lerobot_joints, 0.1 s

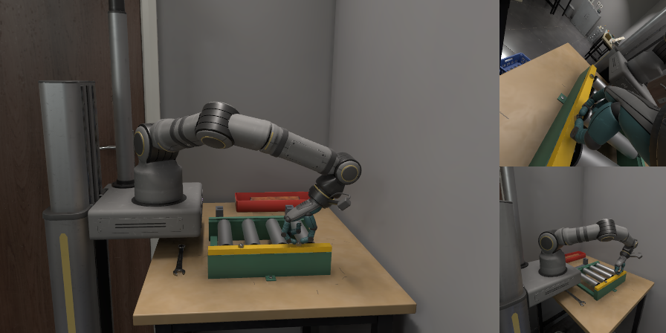R joints 57 71 60 74 127 -104 14, 412 -192 77, 1 0 -100, -99 16 -1, 3, tips 15 27 90, 16 48 93, 5 38 54. Torso joints 579. Base. Camera 203 -1097 465, 10 97 -21, 100 -10 1
{"j1.pos": 57.3, "j2.pos": 71.5, "j3.pos": 59.5, "j4.pos": 73.8, "j5.pos": 127.3, "j6.pos": -103.5, "j7.pos": 14.2, "grip.pos": 4, "thumb_x.pos": 14.7, "thumb_y.pos": 26.9, "thumb_z.pos": 90.4, "index_x.pos": 16.3, "index_y.pos": 47.7, "index_z.pos": 92.7, "middle_x.pos": 5.4, "middle_y.pos": 37.7, "middle_z.pos": 53.5, "t1.pos": 578.6, "forward.pos": 0.0, "left.pos": 0.0, "turn_left.pos": 0.0}

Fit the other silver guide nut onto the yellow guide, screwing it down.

{"j1.pos": 63.9, "j2.pos": 74.3, "j3.pos": 61.2, "j4.pos": 69.5, "j5.pos": 141.9, "j6.pos": -97.2, "j7.pos": 43.0, "grip.pos": 0, "thumb_x.pos": 16.6, "thumb_y.pos": 43.1, "thumb_z.pos": 81.1, "index_x.pos": 18.6, "index_y.pos": 30.1, "index_z.pos": 79.7, "middle_x.pos": 5.4, "middle_y.pos": 37.8, "middle_z.pos": 53.4, "t1.pos": 578.1, "forward.pos": 0.1, "left.pos": 0.0, "turn_left.pos": 0.0}
